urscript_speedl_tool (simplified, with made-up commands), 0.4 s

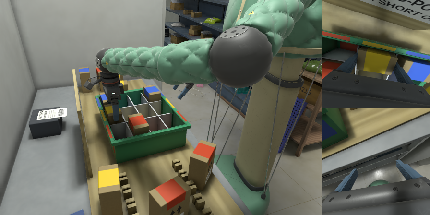R 100 560 1144, -56 82 -10, -17 0 98, 110. L -183 473 784, 0 100 0, -38 0 92, 94. Base. Camera 597, 1 50 87, 100 -2 0

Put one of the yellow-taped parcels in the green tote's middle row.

right: speedl(in_tool([0.000, 0.000, 0.000, 0.00, 0.00, 0.00]), a=5)
right: rq_move(0)
left: speedl(in_tool([0.000, 0.000, -0.004, 0.00, 0.00, 0.00]), a=5)
left: rq_move(3)
set_base([0.000, 0.000, 0.000])
